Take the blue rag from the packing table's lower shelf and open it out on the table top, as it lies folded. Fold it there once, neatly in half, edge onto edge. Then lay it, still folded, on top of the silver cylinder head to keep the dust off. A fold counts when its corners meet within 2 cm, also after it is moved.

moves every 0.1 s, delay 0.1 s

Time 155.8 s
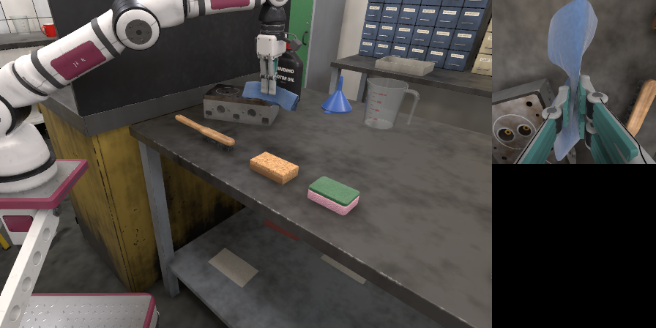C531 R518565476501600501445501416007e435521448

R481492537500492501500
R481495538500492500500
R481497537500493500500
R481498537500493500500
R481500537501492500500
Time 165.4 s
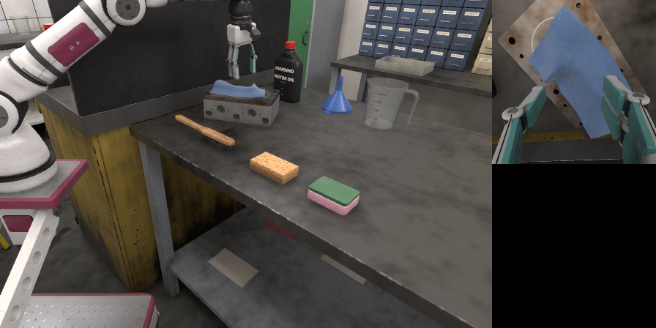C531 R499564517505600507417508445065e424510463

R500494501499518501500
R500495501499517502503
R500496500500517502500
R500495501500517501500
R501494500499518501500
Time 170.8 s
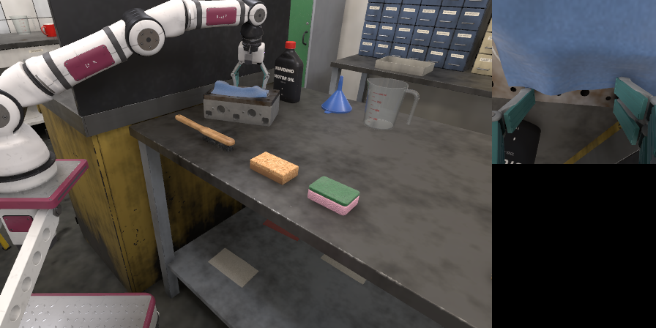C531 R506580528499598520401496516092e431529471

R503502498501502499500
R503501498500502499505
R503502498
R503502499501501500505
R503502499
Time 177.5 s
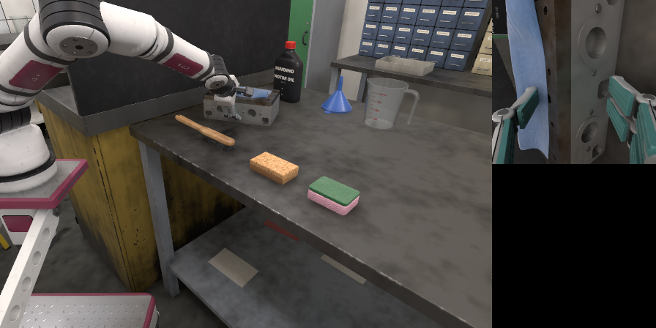C531 R493589500523562575482578440077e427515394

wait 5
R499499499
R499500498
R498500497
R497499494
R497499491
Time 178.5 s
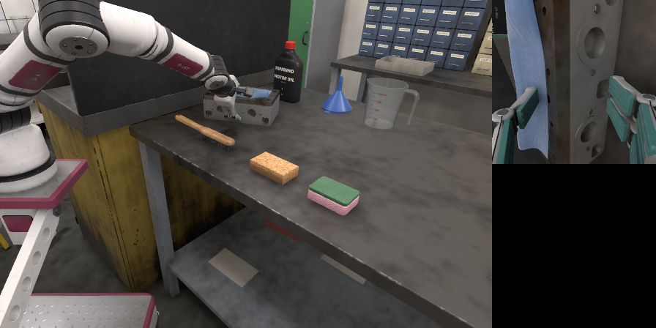C531 R493590500523562575482578440078e427515394

R496500490
R496500490
R496500490
R496500490
R496500490
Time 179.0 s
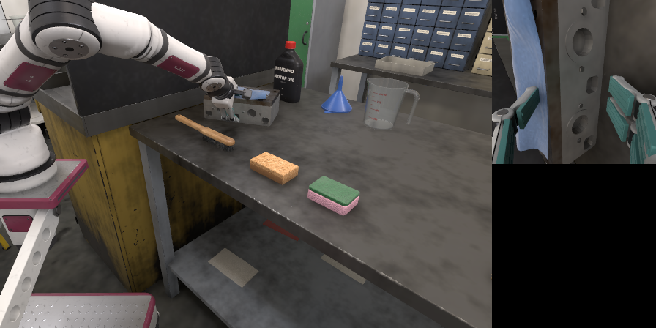C531 R492590495523562575483578441078e425515390

R496500491
R497500493
hold
hold
hold
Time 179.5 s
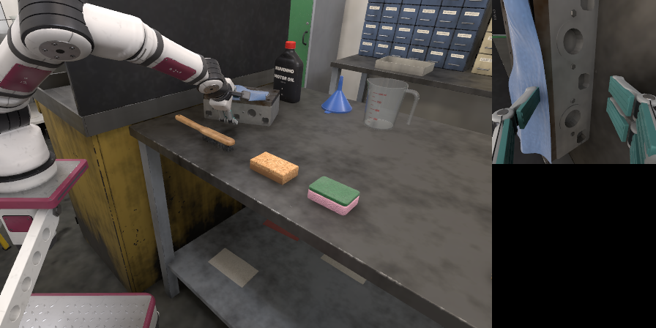C531 R490590492523562575482579441078e423515386

hold
R499499500500500500488
R499497500
R500494501499500500473
R500495502
R500496503498500501476
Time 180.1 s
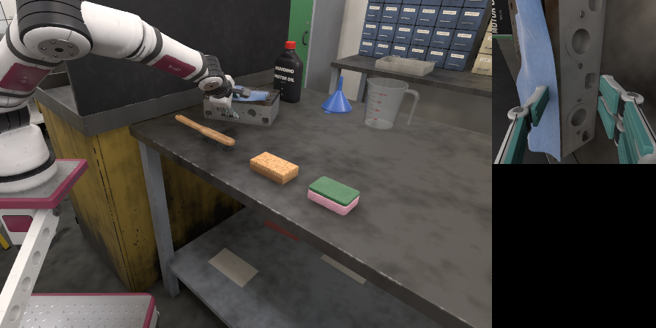C531 R491587493523561576483579441052e423515386

R500496504
R500496505499500501481
R501495507
R501495506499500500489
R500495506
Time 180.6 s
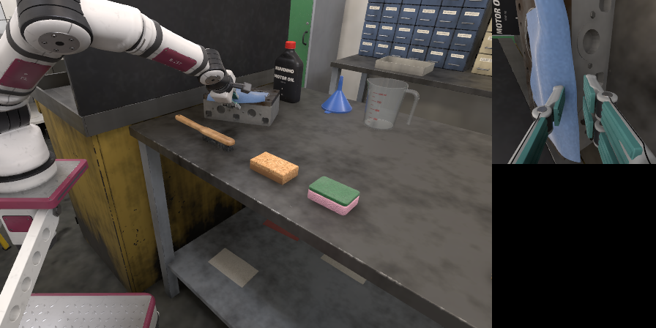C531 R491584494523562575482579441019e422513388

R500495505499500500493
R501495505500500500494
R501495504500500500495
hold
R499497501
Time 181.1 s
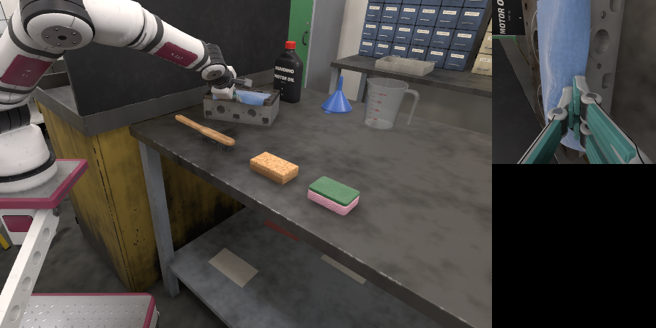C531 R492582496523562575482578440000e422511391

hold
hold
hold
R498495496
R497492492500500500514
R494488484
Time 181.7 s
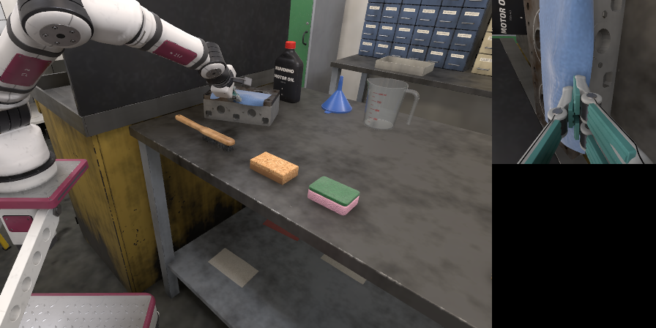C531 R492581496523562575482578440000e422510391

R492485477500500500540
R493485476
R494492481500500500536
R497505493
R501516504500500501531
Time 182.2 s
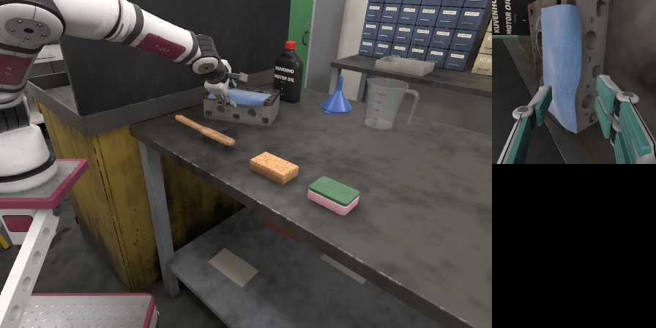C531 R488576486524562575482578440062e415507383

R503517512
R504513516501500500507
R504510515
R503507512500500500500
R501502506
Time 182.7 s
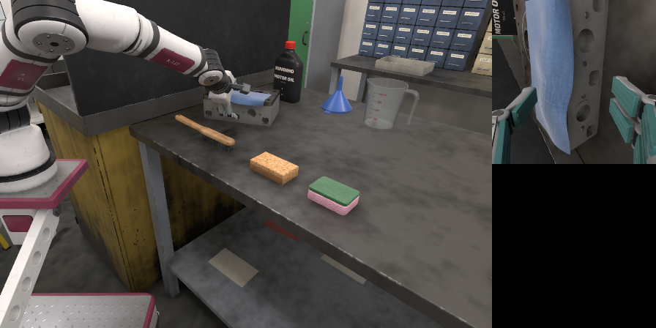C531 R491585493523562575482578441084e421513386

R500500501
hold
hold
R501494506
R504491513500500499496
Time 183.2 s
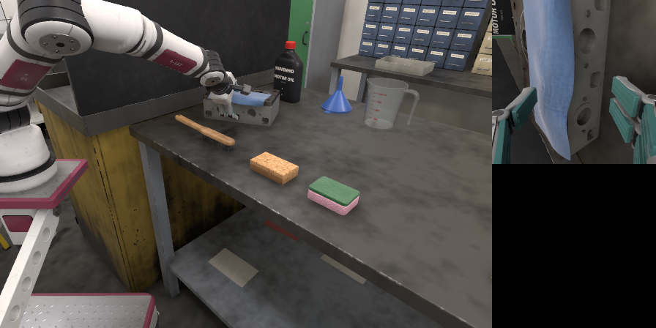C531 R491585494523562575481578441084e423513388

R504490514
R503490511500500500489
R501490506
R500491502500500500488
R498491498
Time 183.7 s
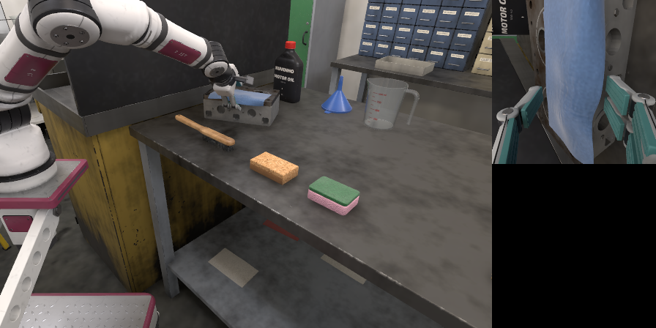C531 R493581500523562575482578440068e424511394

R498491496500500500486
R498492495
R498494496500500500486
R498497497
R498498497500500499487
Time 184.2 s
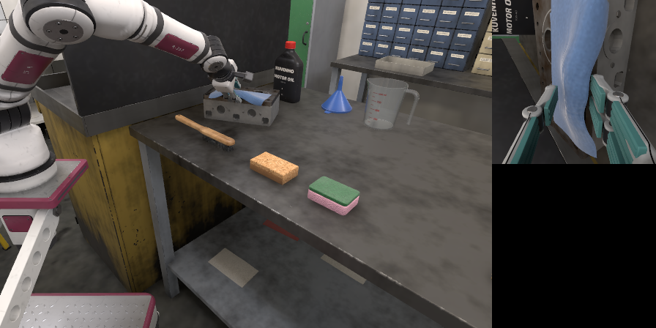C531 R492578498523563575482578440035e422509393

R499500497
R499502497501500500487
R499503497
R498502497500500500500
R498501498
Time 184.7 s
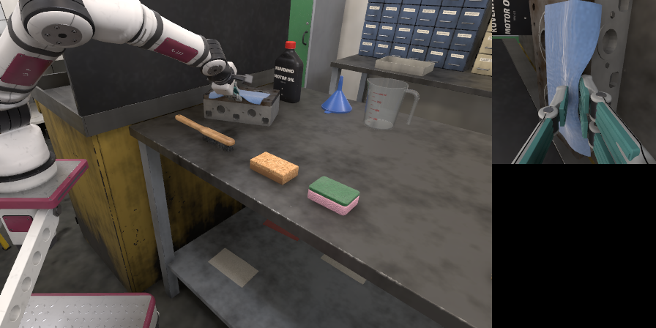C531 R492580497523562575482579441013e422510391

hold
hold
R499498499500500500494
R499498499500500500494
R499498499500500500495
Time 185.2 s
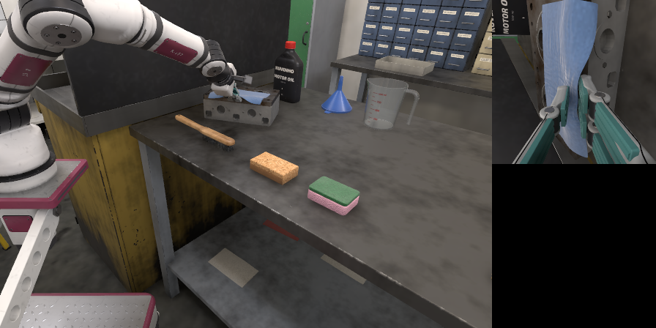C531 R492580497523562575482578441005e422510391

hold
hold
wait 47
R500493502499500500500
R501486504497500501500e495485515
R501478506495500502500
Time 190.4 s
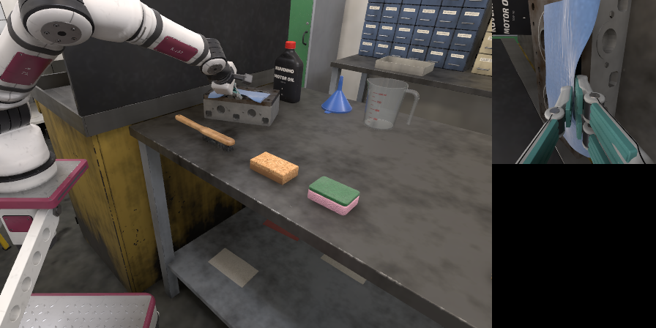C531 R492579498523563574482578440003e422510392

R502471508493500502500
R503470511492500502500
R503470514492500502500
R504472515492500503500
R505473516492500503500
